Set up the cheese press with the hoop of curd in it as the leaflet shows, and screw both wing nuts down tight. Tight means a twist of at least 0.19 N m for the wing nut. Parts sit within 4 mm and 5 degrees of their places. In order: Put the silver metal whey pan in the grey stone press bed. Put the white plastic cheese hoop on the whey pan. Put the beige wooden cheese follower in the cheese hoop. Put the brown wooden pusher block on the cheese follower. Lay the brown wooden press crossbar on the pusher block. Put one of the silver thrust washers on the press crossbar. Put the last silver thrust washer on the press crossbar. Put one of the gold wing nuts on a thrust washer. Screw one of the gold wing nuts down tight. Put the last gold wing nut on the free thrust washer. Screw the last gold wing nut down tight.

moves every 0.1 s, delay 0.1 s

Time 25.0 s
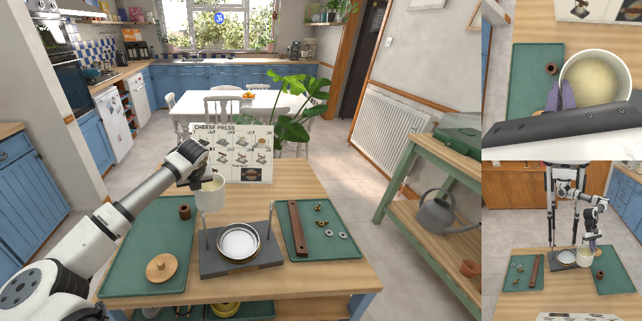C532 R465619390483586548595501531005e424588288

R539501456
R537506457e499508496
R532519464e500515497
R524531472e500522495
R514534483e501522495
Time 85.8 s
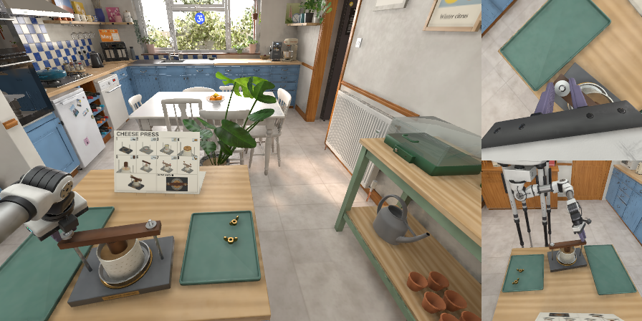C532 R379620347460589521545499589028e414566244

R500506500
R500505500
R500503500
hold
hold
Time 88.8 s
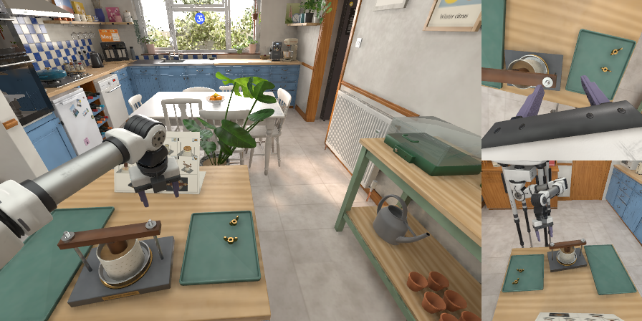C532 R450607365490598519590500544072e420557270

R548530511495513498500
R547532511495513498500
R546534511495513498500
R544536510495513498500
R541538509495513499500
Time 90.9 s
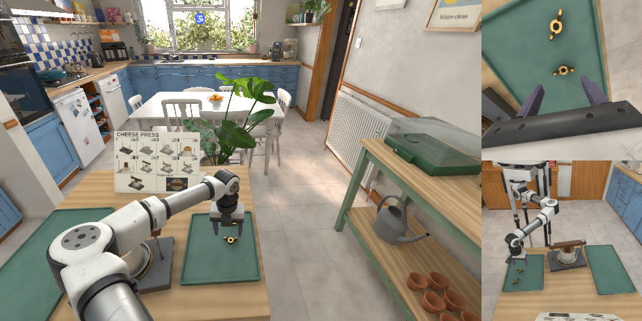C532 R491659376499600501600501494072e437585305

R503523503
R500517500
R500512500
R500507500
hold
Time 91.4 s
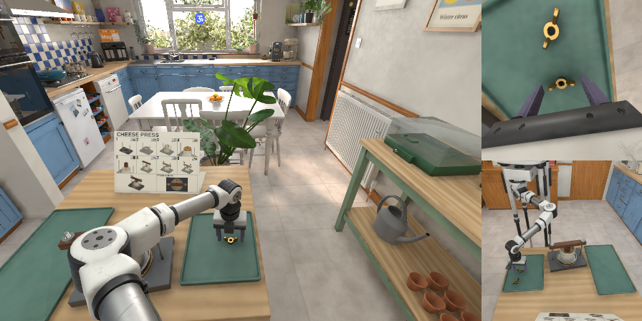C532 R492668378499600501600501494072e438589307

hold
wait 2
R500500500500500499460
R500500500500501499460
R499500500500500500460
hold
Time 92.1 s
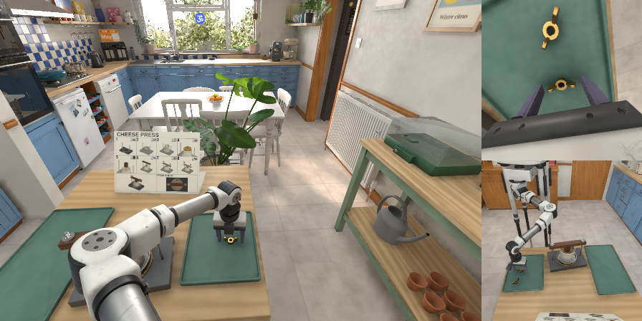C532 R492669378500600501600500493072e438590306

hold
R500500500500500500460
R500500500500500500490
R500500500500500500490
R500498500500500500490
R500492500
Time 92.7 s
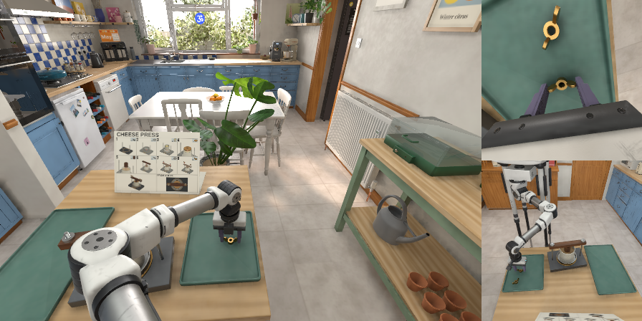C532 R492668378500600501600500493052e438589306

R500484500
R498472500500497500500
R496460499500494500500
R491451497500493500500
R487447494500492500500
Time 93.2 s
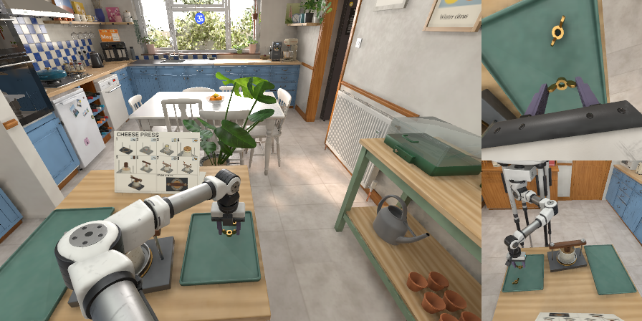C532 R491655377500600502600500499052e436584305

R480447492499491500500
R475449491499491500500
R470452489499491500500
R467455488500491500500e487481476
R465457487500492500500
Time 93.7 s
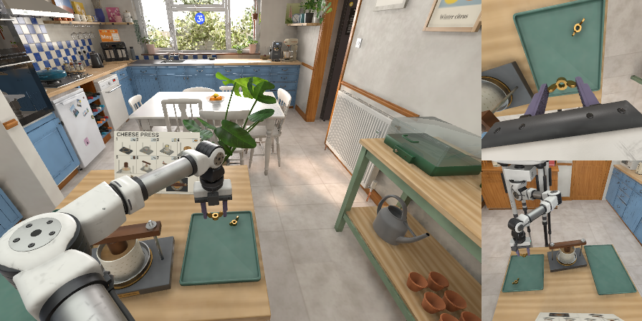C532 R477626372499600502599500516052e429567294

R463458486499492500500
R459463484499491500500
R455469483500491500500
R451478482500491500500
R449485481500491500500
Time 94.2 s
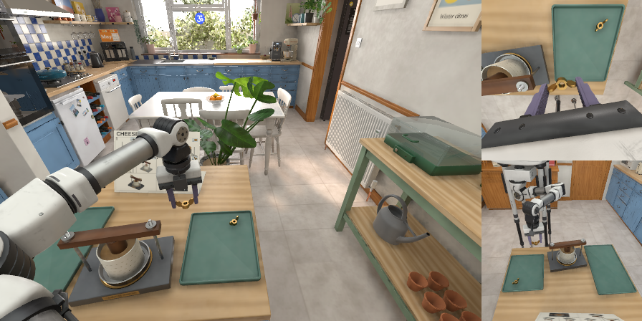C532 R455609364499600502595500531052e423559278

R449492480499491500500
R453497482500492501500
R467507487500494501500
R483516493500495500500
R495517498
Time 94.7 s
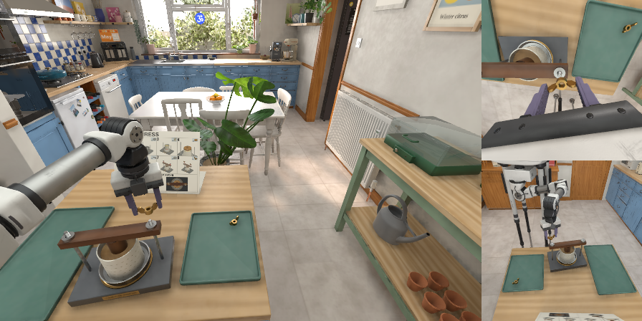C532 R435609356499600501590500543052e418560267

R499513500
R500507500
R500503500
hold
hold
R500500500
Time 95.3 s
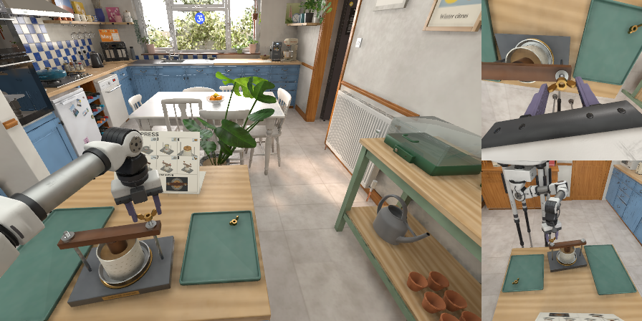C532 R435613356499600501590500544052e418562266

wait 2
R500501500
R500503501
R500505501
R500505501
R500505500
R500505500
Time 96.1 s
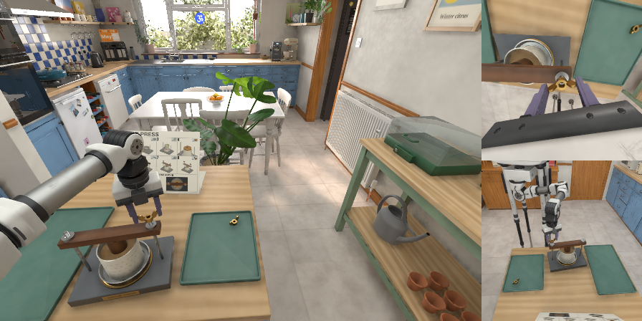C532 R435615356499600501590500544052e418563267

R500505500
R500505500
R500504500
R500503500
R500503500
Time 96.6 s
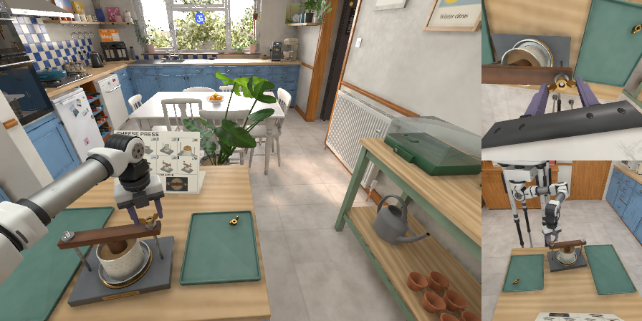C532 R435618356499600501590500544052e417564267

R500503500
hold
R500500500
hold
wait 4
R499500500500523500500
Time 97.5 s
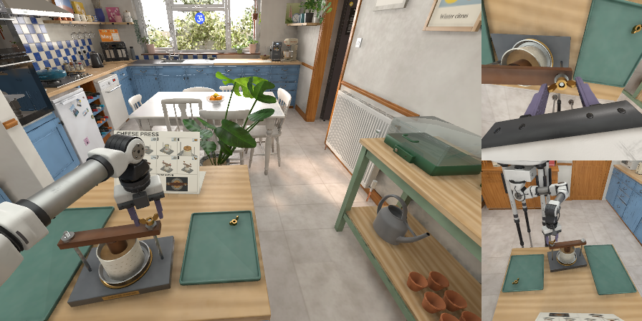C532 R435618357499600501590500544052e417564267

R499500500500545500500
R499500500500556501500
R500500500500556501500
R500500500500556500500
R500500500500556501500
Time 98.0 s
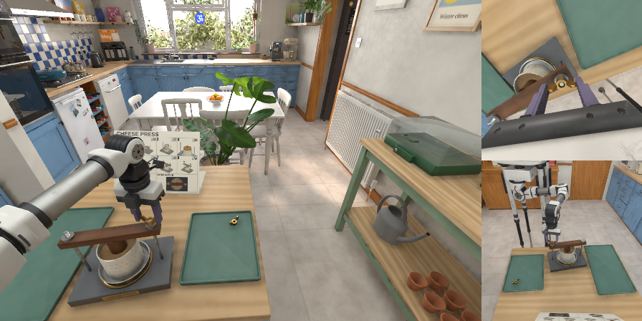C532 R435618356499600501594501466052e417568267

R500500500500557501500
R500500500500553500514
R500500500500534500500
R500500500500514500500
hold
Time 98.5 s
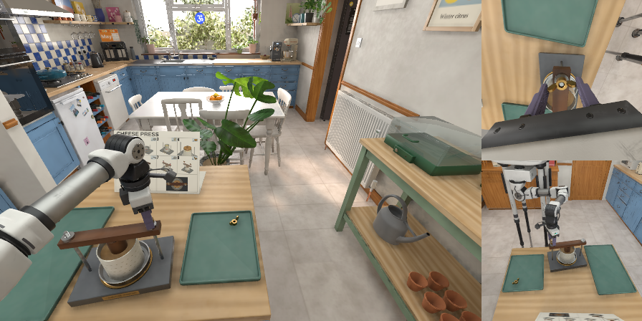C532 R435618357499600501541501409054e417570267

hold
hold
R498500499
R489499498
R479498500
R476498511
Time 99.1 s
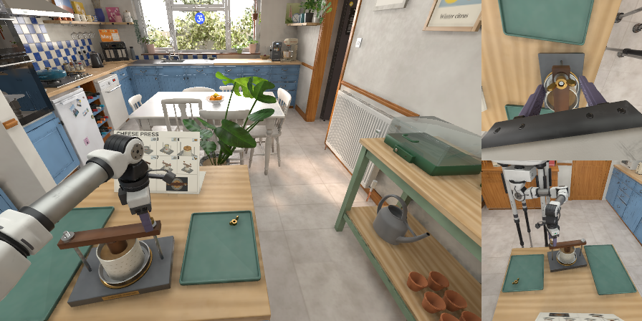C532 R433618356499600501540501408066e416570267

R480499522
R490500526
R499500524
R509500520
R516500517
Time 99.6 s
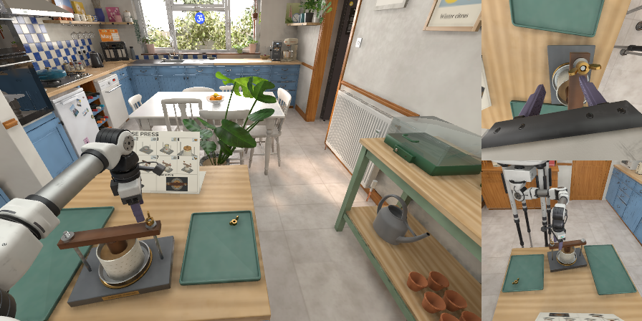C532 R426617366499600500540501408066e420570277

R522500509
R525500502
R522501492
R514500485
R503500480
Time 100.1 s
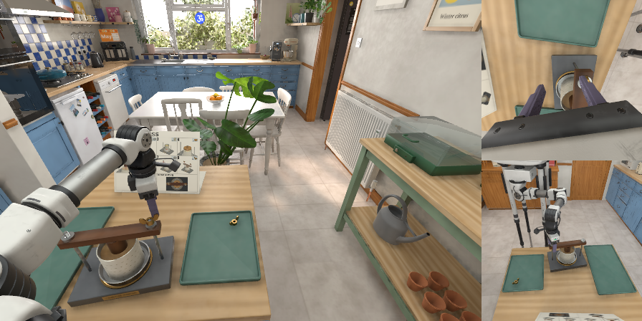C532 R436617368498600501540502408065e420569277

R494501478
R484501482
R477501488
R475500498
R478500507
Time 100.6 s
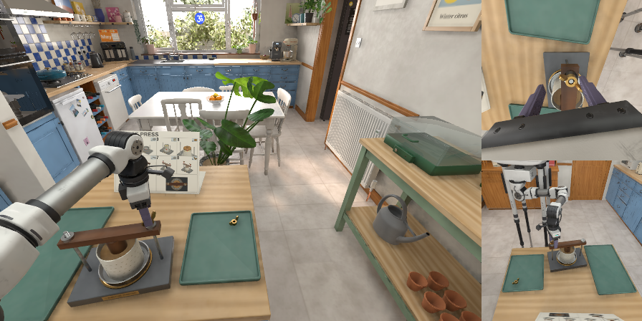C532 R430618360499600501540501408066e417570270

R488500516
R497500520
R508500521
R517500518
R523501510
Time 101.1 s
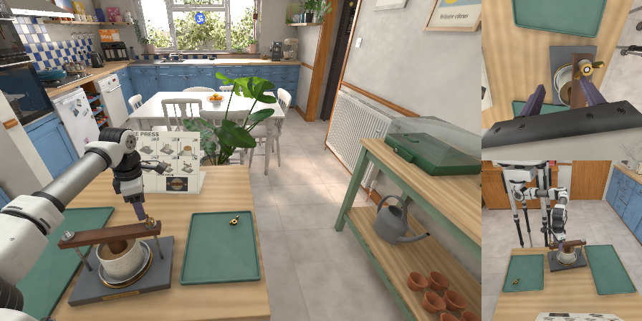C532 R427617368499600500540501408067e420570279

R525500502
R521500492
R514500485
R503501479
R495501479
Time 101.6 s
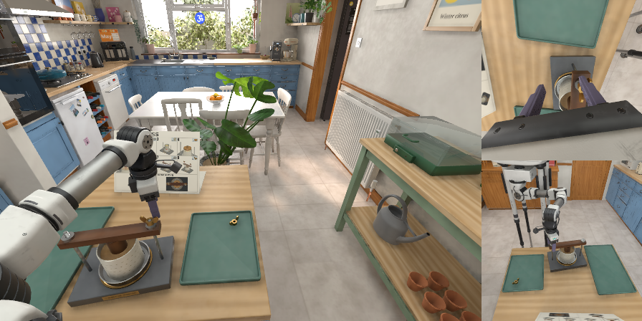C532 R437618366499600501540502408066e419569275

R493500485
hold
hold
hold
R489500497
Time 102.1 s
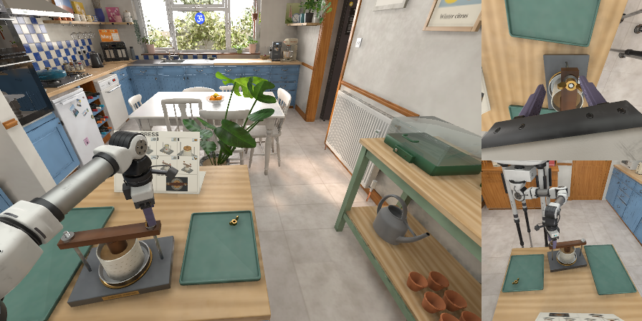C532 R435618361499600501540501408066e418570272

R479500495
R475500499
R479500507
R488501516
R498501521
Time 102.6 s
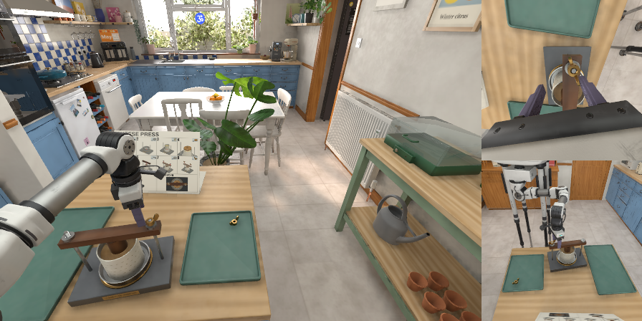C532 R426618362499600501540501409067e418570273

R509501521
R517500518
R523500510
R525500502e501503504
R522501492
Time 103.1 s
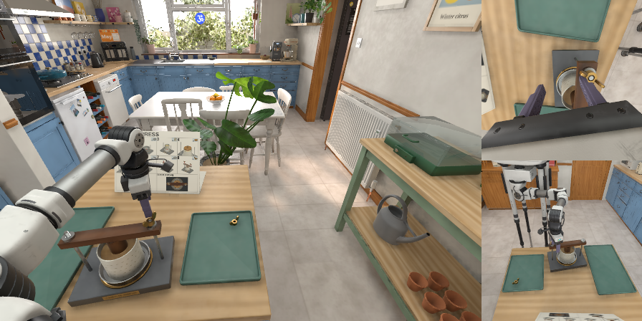C532 R432618370499600500540501408066e421570280

R514501484
R503500480
R493500479
R482500482
R476500488
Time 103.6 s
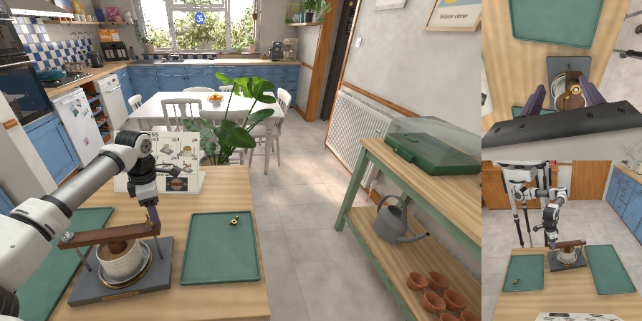C532 R435618362499600501540502408066e417571271

R475500498
R479501508
R488501516
R497501520
R508500521
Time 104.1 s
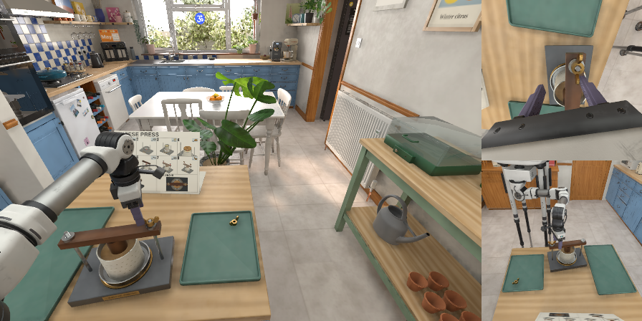C532 R426618364500600500540500408067e419571275

R517500518
R523500510
R525500502
R522500492
R514500485
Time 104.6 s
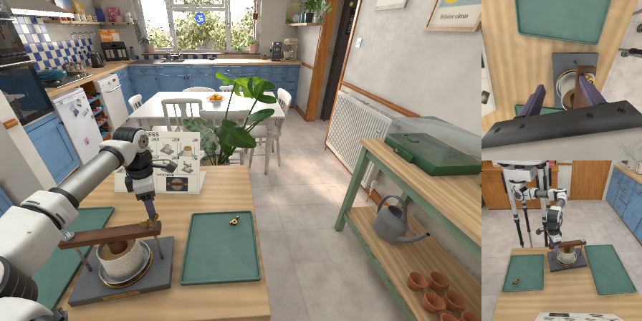C532 R435619369499600501540501408066e420571279

R503500480
R495500478
R500501481
R510501486
R507501489
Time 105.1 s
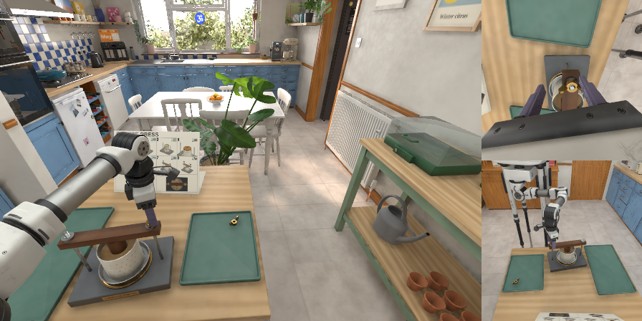C532 R437619360499600501540501408066e418571271

R497501490
R490501492
R492501495
R495501498
hold
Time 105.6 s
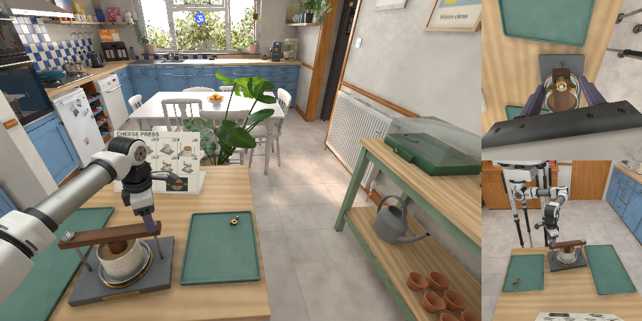C532 R435619357499600501540501408066e417571268

hold
hold
hold
R500500500500508500500
R500500500500515500460
R500500500500513500460
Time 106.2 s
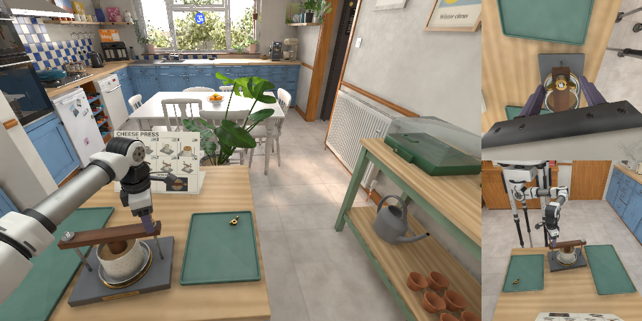C532 R435619356499600501534501406066e416571267

R500500500500506500460
hold
R500500499500500500460
R500500499500499500490
R500500499500500500490
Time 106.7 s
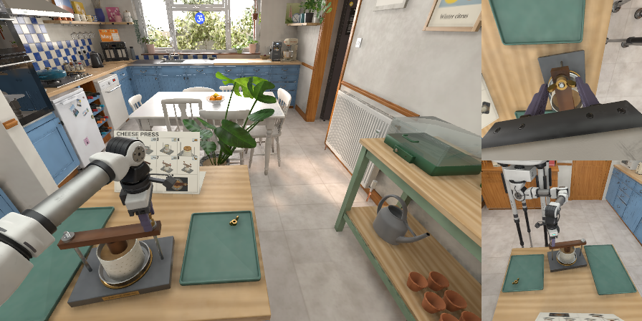C532 R435619356499600501526501403052e416572267

R500500499500500500490
hold
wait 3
R500500499500520500500
R500500499500541500500
R500500499500551500500
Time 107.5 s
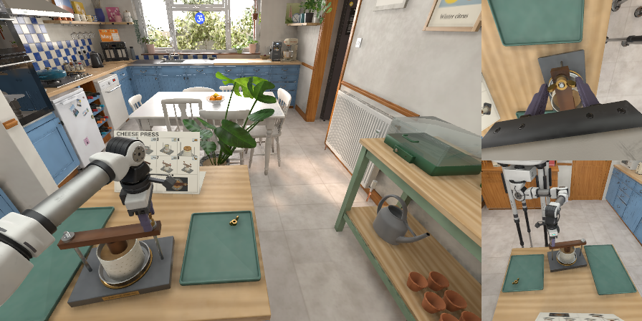C532 R435619356499600501508501400052e416572267

R500500499500551500500
R500500499500547500500
R500500498500543500500
R500500498500538500500
R500500498500533500500
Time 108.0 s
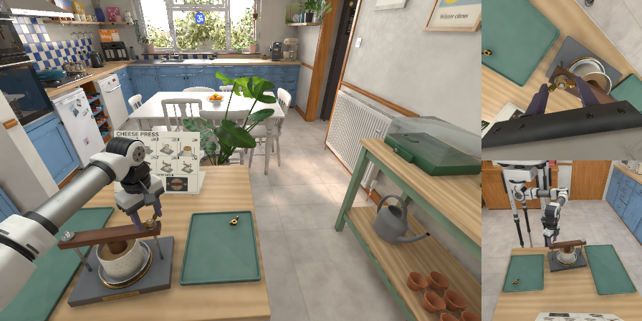C532 R435619357499600501432500426052e416574267

R500500498500527500500
R500499498499521500500
R500499498499512500500
hold
R500499498500502500500
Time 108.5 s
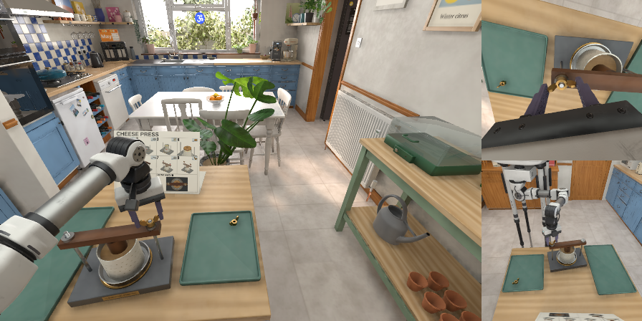C532 R435619357499600501411500454052e416575268

hold
R500500500500500500500
hold
hold
hold
R500500499500500500514
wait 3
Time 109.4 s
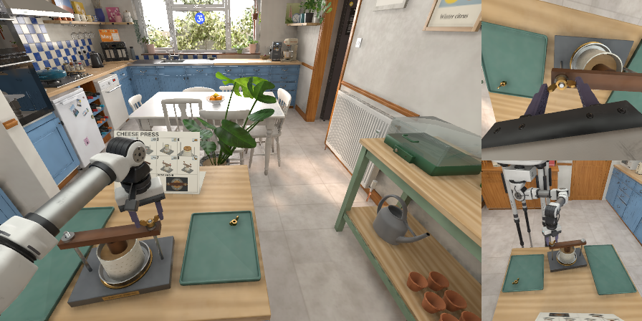C532 R435620357499600501411500454052e416575268

hold
hold
hold
hold
R500491500500501500500
R501481500499501500506
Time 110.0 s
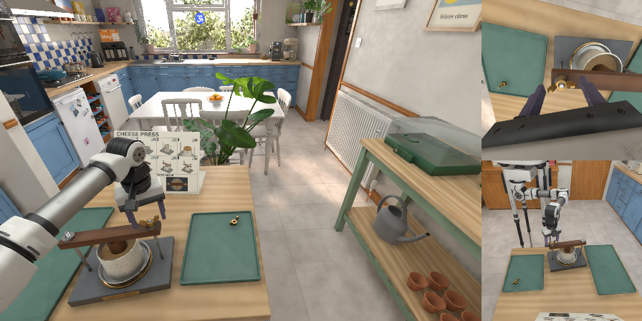C532 R435619356499600501411500454066e416574268

R510473507499498500500
R522473516500495500500e511471520
R534481527500494500500e515472528
R542491533500493500500e518483536
R546501536500493500500
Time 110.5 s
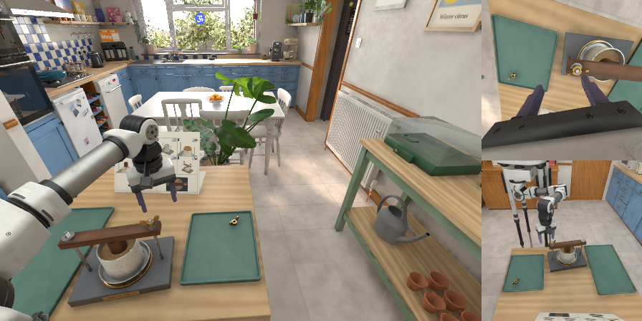C532 R447608366499600501415500447072e422564280

R546507537500493500500
R545513536500493500500
R544519534501493500500
R541527532501493500500
R538533530501493500500
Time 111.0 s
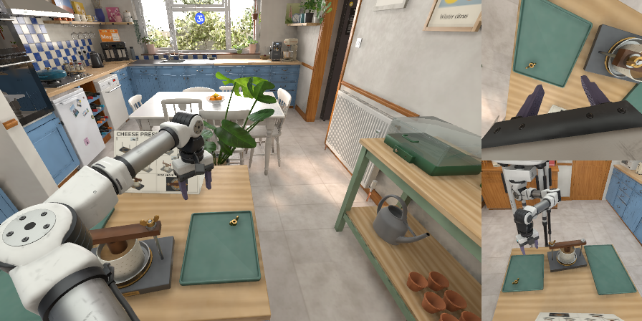C532 R470616384499600501422500437072e434566300

R537537528500494500500
R536538527501494500500
R532542525501493500500
R527546522501493500500
R520549516501493499500
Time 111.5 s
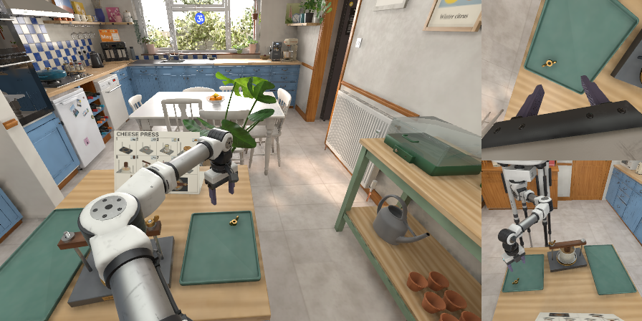C532 R488636397499600501430500428072e448576315

R514548510501494499500
R507537505500495500500
R502523502
R500511500501499500500
R500505500
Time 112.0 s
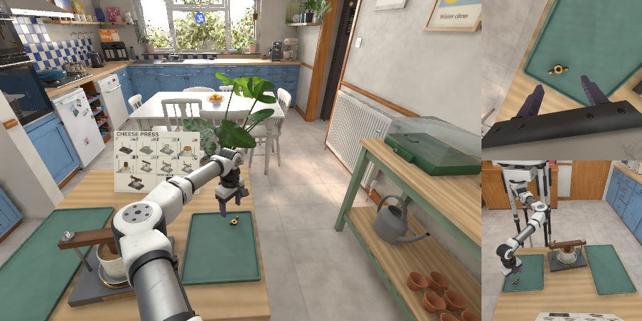C532 R492653400500600501436501423072e451585318

R500502500
hold
hold
hold
R502504500
R505511499500501500500
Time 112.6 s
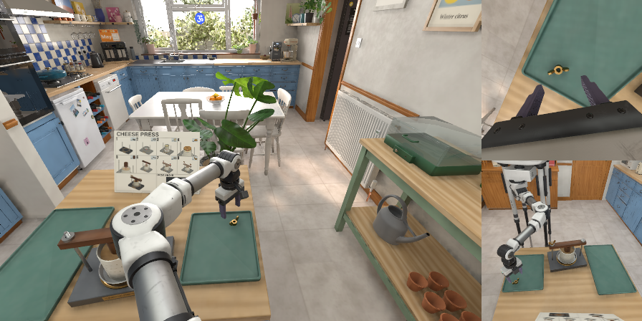C532 R492653400500600502436501423072e451585318

R507520499500502500500
R507526499500503500500
R505526499
R502521499
R500515500
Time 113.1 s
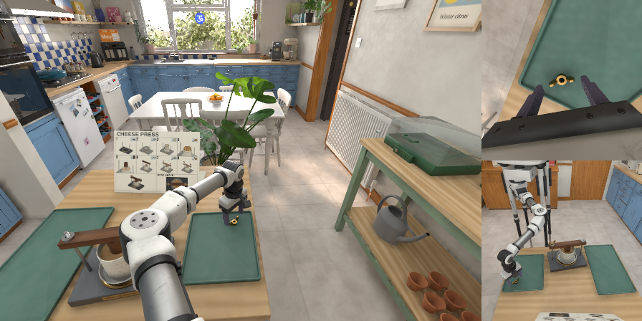C532 R495665400500600502433501426072e453591319

R500512500
hold
R500502500
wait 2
R500500500500500500460
R500500500500500500460
R500500500500500500460
